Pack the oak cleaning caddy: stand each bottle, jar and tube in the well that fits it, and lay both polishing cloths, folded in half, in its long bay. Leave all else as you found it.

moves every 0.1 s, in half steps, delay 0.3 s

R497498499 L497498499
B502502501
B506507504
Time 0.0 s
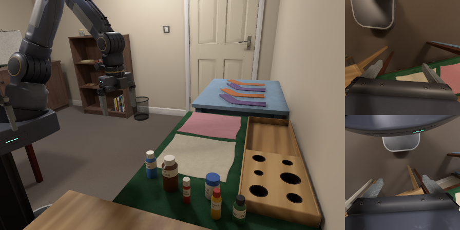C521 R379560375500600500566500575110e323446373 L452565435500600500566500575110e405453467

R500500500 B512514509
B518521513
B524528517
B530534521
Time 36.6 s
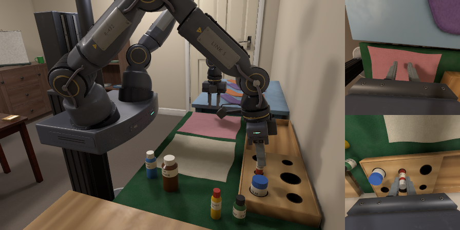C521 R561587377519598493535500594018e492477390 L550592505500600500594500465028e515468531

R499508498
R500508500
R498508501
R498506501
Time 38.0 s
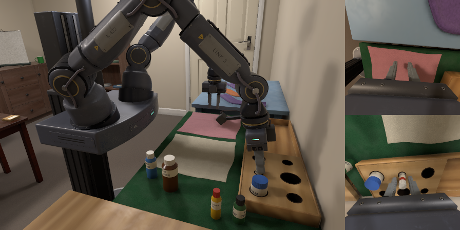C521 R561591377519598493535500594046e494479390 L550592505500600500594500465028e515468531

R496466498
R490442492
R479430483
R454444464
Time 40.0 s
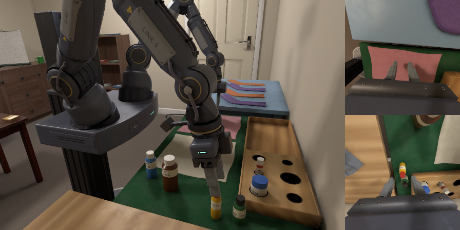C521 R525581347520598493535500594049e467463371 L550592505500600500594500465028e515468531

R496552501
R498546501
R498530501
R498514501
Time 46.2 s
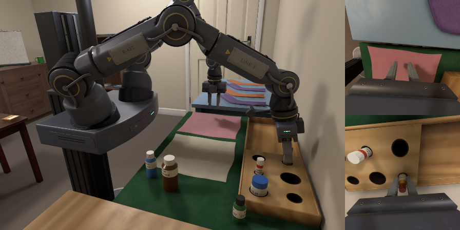C521 R585592388520598493535500594022e505496398 L550592505500600500594500465028e515468531

hold
hold
hold
hold
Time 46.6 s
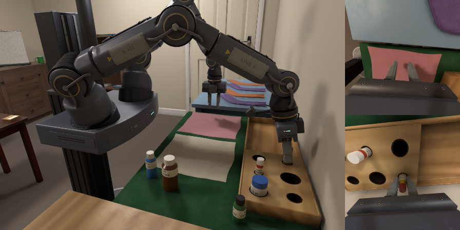C521 R585592388520598493535500594037e505496398 L550592505500600500594500465028e515468531

R499488498
R499472498
R491448494499496498500
R478428481499492496500
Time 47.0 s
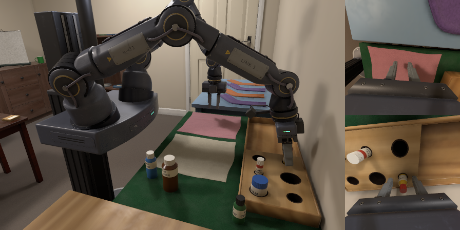C521 R585592388520598493535500594054e505496398 L550592505500600500594500465028e515468531

R459434460497486492500
R436462437498476489500
R421490426497470488500
R416500422497470485500
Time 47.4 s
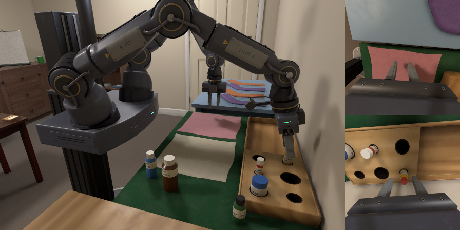C521 R583581385522597493531500595054e499485395 L550592505500600500594500465028e515468531

R416502426499468484500
R416502426500468486500
R415502425500468486500
R416502426502470484500
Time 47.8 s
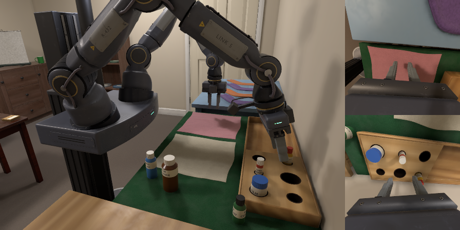C521 R567579370533594496511500599054e485473379 L550592505500600500594500465028e515468531

R419502427502470484500
R420504429502470484500
R435508443502476489500
R458516463503484493500
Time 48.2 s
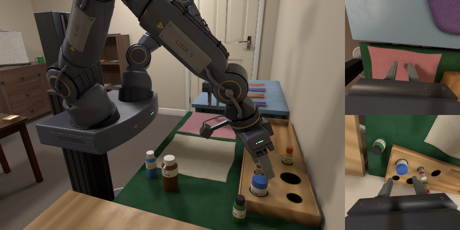C521 R550579355543590505489500599054e466473358 L550592505500600500594500465028e515468531

R479516483501492497500
R490510492501496497500
R494502499
R497500499500500500500
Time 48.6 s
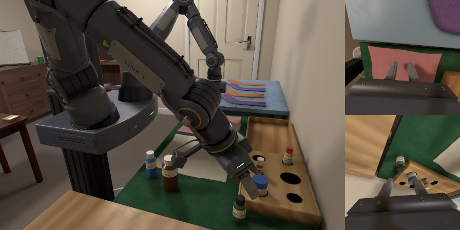C521 R539582345548587513473500596054e454478346 L550592505500600500594500465028e515468531

hold
hold
hold
R498510501
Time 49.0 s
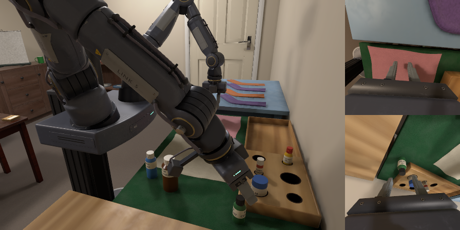C521 R538582344548587514472500596054e453478345 L550592505500600500594500465028e515468531

R497524502
R496542501
R497550499
R498544501
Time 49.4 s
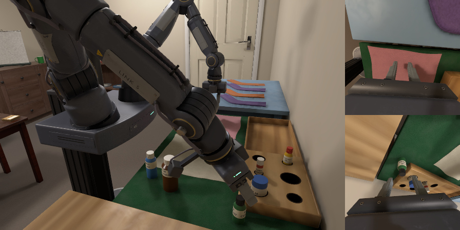C521 R538585344548587514473500596054e454480345 L550592505500600500594500465028e515468531

R498528501
R498516501
R497506499
hold
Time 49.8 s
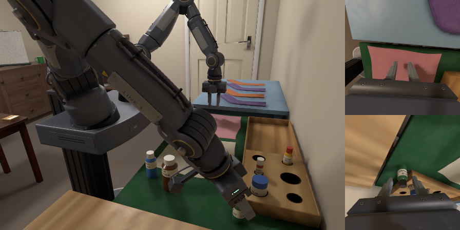C521 R538594345548587514473500596054e457485342 L550592505500600500594500465028e515468531

hold
hold
hold
R498498501500500500467
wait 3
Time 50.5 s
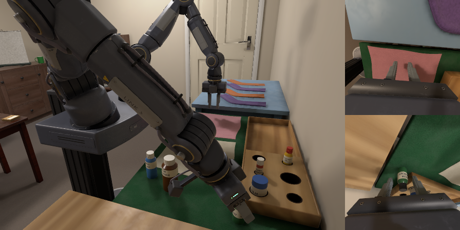C521 R538595344548587514473500596054e457486342 L550592505500600500594500465028e515468531

hold
hold
hold
R500486500500500500493
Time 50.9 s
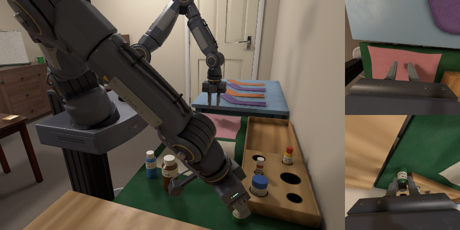C521 R538595344548587514473500596026e457486342 L550592505500600500594500465028e515468531

R501468502500502500504
R509442503500504500500
R521424505500506500500
R540422509500510500500
R562430513500516500500
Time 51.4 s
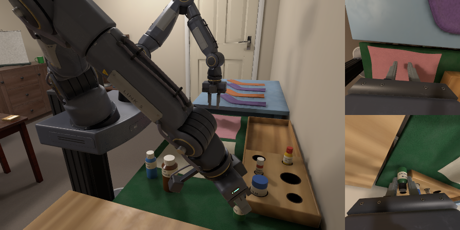C521 R539589345548587513474500597026e456482344 L550592505500600500594500465028e515468531

R583452519500520500500
R591476520500524500500
R591498520499524498500
R587512518499524498500
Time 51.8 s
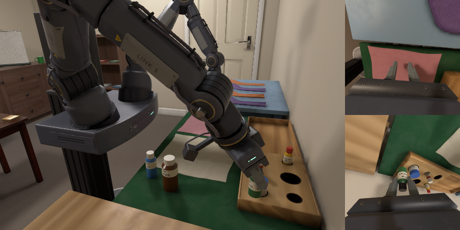C521 R551575347549587508484500599026e462475353 L550592505500600500594500465028e515468531

R571530515499520498500
R554542512500516500500
R529540507
R511532502
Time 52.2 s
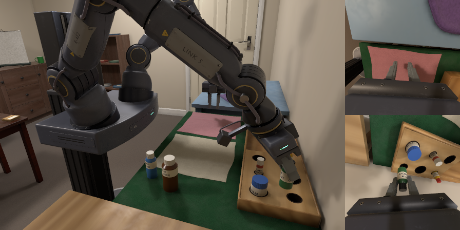C521 R569578351550587500500500600026e479479363 L550592505500600500594500465028e515468531

R500518500499502498500
R499506498
hold
hold
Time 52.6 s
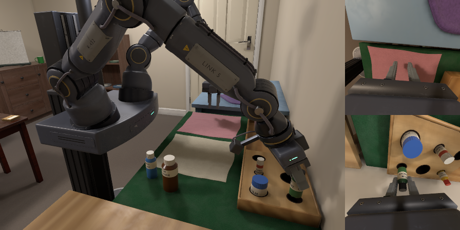C521 R573585352550587498504500600026e484484365 L550592505500600500594500465028e515468531

hold
R498500501
R497504502
R497506502
R497508499
R497508499
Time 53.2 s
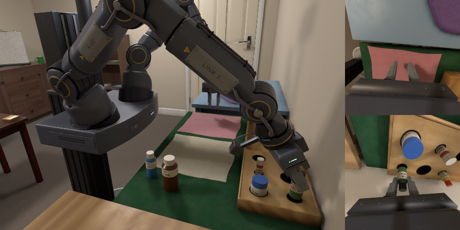C521 R573585352550587498505500600026e485484365 L550592505500600500594500465028e515468531

R498508501
R498508501
R497508499
R497508499
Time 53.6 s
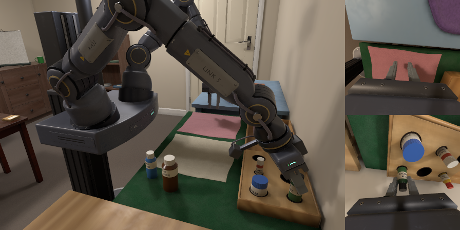C521 R573587352550587498505500600026e485485365 L550592505500600500594500465028e515468531

R498508501
R500508500
R500508500
R498508501
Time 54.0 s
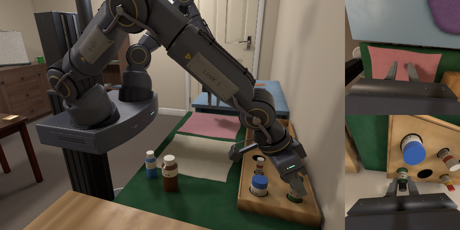C521 R573589352550587498505500600026e486486364 L550592505500600500594500465028e515468531

R498508501
R497508499
R497508499
R497506499
